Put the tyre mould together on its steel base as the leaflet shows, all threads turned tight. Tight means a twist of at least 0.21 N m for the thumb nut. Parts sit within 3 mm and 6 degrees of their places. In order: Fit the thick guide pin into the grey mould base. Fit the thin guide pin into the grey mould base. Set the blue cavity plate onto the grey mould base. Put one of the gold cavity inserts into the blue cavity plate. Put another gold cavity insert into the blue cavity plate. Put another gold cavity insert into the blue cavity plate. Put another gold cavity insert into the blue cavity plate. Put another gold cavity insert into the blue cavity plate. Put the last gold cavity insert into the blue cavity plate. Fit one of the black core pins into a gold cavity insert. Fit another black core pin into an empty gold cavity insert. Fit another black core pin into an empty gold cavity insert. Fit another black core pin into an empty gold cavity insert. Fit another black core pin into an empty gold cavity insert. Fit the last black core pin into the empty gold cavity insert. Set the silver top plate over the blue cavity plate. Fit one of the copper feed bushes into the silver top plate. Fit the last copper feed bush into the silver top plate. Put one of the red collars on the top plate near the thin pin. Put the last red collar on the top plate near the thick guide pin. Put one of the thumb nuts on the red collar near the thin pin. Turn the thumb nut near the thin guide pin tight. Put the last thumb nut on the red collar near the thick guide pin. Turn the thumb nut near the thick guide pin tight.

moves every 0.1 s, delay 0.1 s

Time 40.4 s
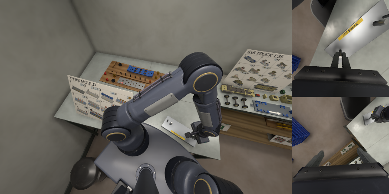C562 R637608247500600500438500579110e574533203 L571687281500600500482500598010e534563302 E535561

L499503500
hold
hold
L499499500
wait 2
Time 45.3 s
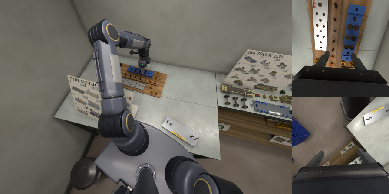C562 R638608246500600500438500579110e574533202 L494674407500600499530501595072e459569352 E535561

L481514530
L488516518501501500500
L496512506
L499505501
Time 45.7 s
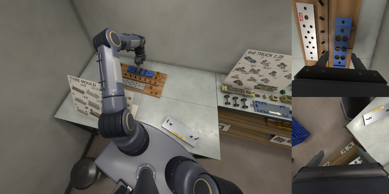C562 R638608246500600500438500579110e575533202 L487680417500600499533501595072e457580357 E535561

hold
hold
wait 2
L501499498
hold
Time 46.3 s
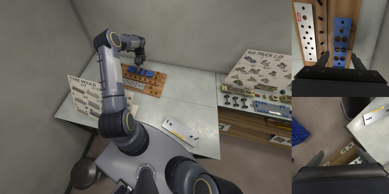C562 R638608246500600500438500579110e574533202 L487681418500600500532500595072e458581358 E535561

hold
hold
L500507499
L500515499500499500500
L500523499
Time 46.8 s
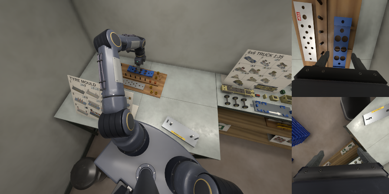C562 R638608246500600500438500579110e575533202 L488682418500600500533500595072e458582358 E535561

L500528499
L499523499
L499514499
L499506499501500500500
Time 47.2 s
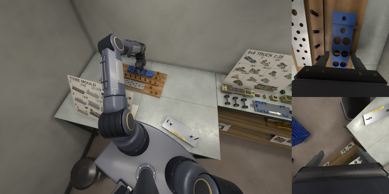C562 R638608246500600500438500579110e574533202 L488692417500600499532501595072e459588360 E535561

hold
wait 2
L500499499500500500460
L500499499500500500460
L500499499500500500460
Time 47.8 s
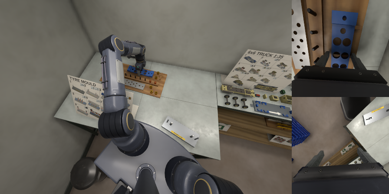C562 R638608246500600500438500579110e574533202 L487694417500600500532500595072e459589361 E535561

hold
L500499499500500500460
L500499499500500500490
L500499499500500500490
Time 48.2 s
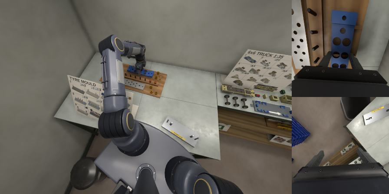C562 R638608246500600500438500579110e575533202 L488694417500600500532500595059e459589361 E535561

L500499499500500500490
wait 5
L500492499
L500482498
L502467495
L506456489e495470488
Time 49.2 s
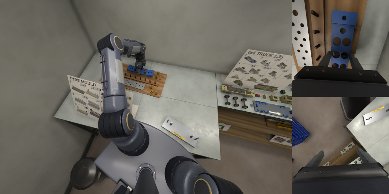C562 R638608246500600500438500579110e574533202 L488689417500600500532500595059e459587360 E535561

L512458478
L518468467500501500500
L523481458500502500500
L525491453500503500500
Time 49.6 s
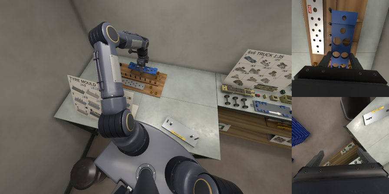C562 R638608246500600500438500579110e574533202 L494674406500600501532500595059e458572353 E535561

L526496450500503500500
L525498452499503500500
L526499452499503500500
L526499451500504500500
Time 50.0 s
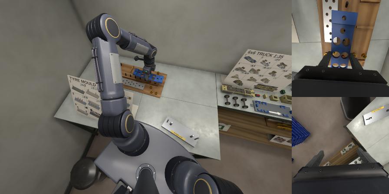C562 R638608246500600500438500579110e574533202 L505673385500600500537500593059e461562347 E535561

L526498450500504500500
L525498452499503500500
L526498452500503500500
L526498452500504499500
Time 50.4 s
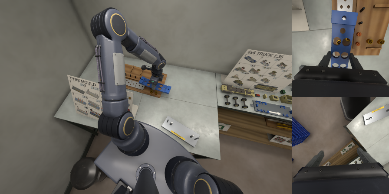C562 R638608246500600500438500579110e574533202 L517673364499600500541500591059e469556343 E535561

L526498451500504500500e521495494
L526499451499504500500e524496494
L526499451499504500500e528496491
L526498451500504499500e530496489
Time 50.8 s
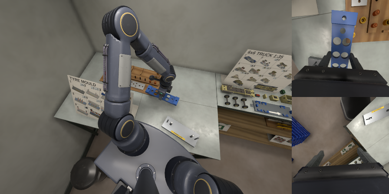C562 R638608246500600500438500579110e574533202 L528673343500600500547500588059e479553340 E535561

L526498451500503499500e531497488
L525499452500503500500
L525499452499504500500
L526498452
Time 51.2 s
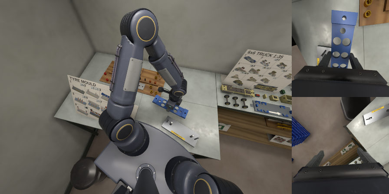C562 R638609246500600500438500579110e574533202 L540673322500600500551500586059e493551334 E535561

L526499452500503500500
L525500452500503500500
L523501454500503499500
L521503459
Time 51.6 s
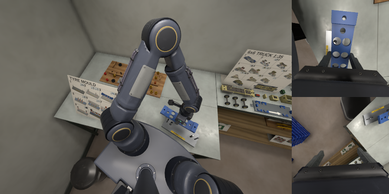C562 R638609246500600500438500579110e574533202 L551673301499600500555500584059e508552325 E535561

L514506472
L507508486
L502505495
L500501499
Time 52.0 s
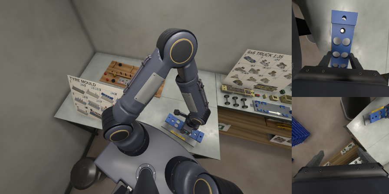C562 R637609246500600500438500579110e574533203 L556677291500600500556500583059e518555318 E535561

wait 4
L498498500
hold
L498499500
hold
hold
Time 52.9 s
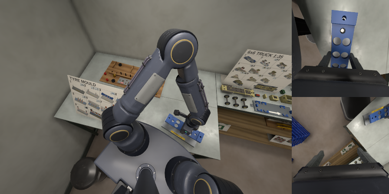C562 R638609246500600500438500579110e574533203 L556677291500600500556500583059e519555318 E535561

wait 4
L499500500
L498502500
L498503500
L498502499
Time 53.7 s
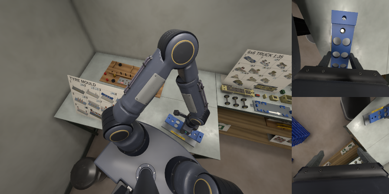C562 R638609246500600500438500579110e574533203 L556678291500600500556500583059e519555318 E535561

L499501499
L499501500
L499501500
L499502500
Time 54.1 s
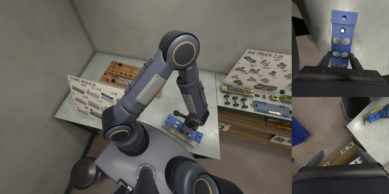C562 R638609246500600500438500579110e574533203 L556679291500600500556500583059e520556317 E535561

L499503500
L499504500
L499504500
L499504500
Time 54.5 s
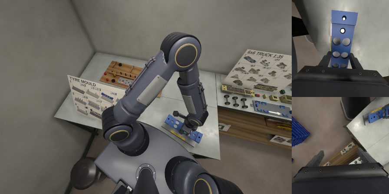C562 R638609246500600500438500579110e574533203 L556681291500600500556500583059e522557317 E535561

L499504500
L498504500
L498504500
L499504500
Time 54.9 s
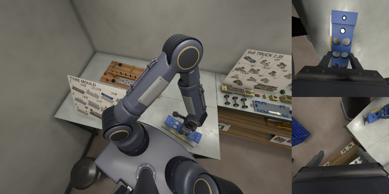C562 R638609246500600500438500579110e574533203 L556684291500600500556500583059e523558317 E535561

L499504499
L499504500
L499504500
L499503500
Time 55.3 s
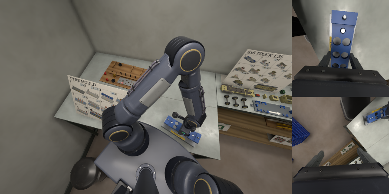C562 R638609246500600500438500579110e574533203 L556686291500600500556500583059e525560316 E535561

L498503500
L498504500
L499504500
L499504499
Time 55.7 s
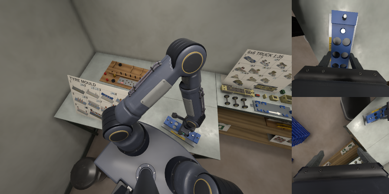C562 R638609246500600500438500579110e574533203 L556688291500600500556500583059e526561315 E535561

L499504500
L499504500
L499504500
L499504500
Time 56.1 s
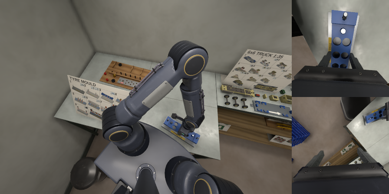C562 R638609246500600500438500579110e574533203 L556691291500600500556500583059e528563315 E535561

L499504500
L499503500
L499503500
L499504500
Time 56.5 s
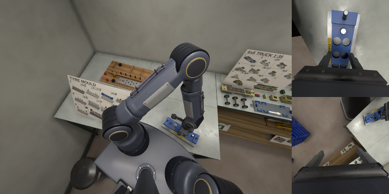C562 R638609246500600500438500579110e574533203 L556693291500600500556500583059e530564314 E535561

L499503500
L499501500
L499499500500500500500
hold
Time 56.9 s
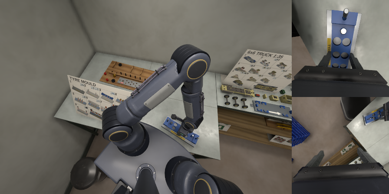C562 R638609246500600500438500579110e574533203 L556694291500600500556500583059e531565314 E535561

hold
L499500500500500500510
L499500500500500500507
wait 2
L498497499
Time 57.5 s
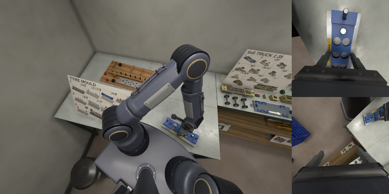C562 R638609246500600500438500579110e574533203 L556694291500600500556501583065e531565314 E535561

L498490499
L499480500
L499467500
L496461505
